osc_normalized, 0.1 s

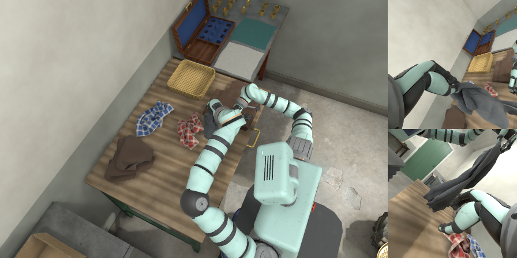R 405 -326 927, 15 55 -82, 22 79 57, 49, tips 13 9 104, 17 70 105, 4 70 105. L 433 -197 1216, 24 -16 -96, -77 57 -29, 0, tips 10 -31 105, 18 -41 105, 1 -41 105. Base. Camera 185 371 2148, 26 -43 -86, -89 -45 -5

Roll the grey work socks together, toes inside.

[0.000, 0.000, 0.000, 0.000, 0.000, 0.000, -0.22, 0.000, 0.000, 0.000, 0.000, 0.000, 0.000, 0.000, 0.000, 0.000, 0.007, 0.003, -0.001, 0.002, -0.002, -0.079, 1.00, 0.000, 0.000, 0.000, 0.000, 0.000, 0.000, 0.000, 0.000, 0.000, 0.000, 0.000, 0.000]
